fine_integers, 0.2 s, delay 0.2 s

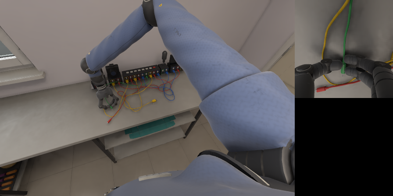R 716 71 8, -15 -6 -99, 34 -94 1, 3, tips 0 -14 158, 15 9 160, -15 13 160. Base. Head -19 49. Camera 132 -27 709, 62 -21 -76, -32 -95 0
71616,7076,802,30508,5312,-2440,280,0,-1435,15845,1517,892,15978,-1517,1298,15968,0,0,0,-3250,8511

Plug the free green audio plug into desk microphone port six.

71635,7114,1675,30506,5313,-2448,0,0,-1034,15646,1517,545,15835,-1517,946,15868,7,0,-1,-3247,8510
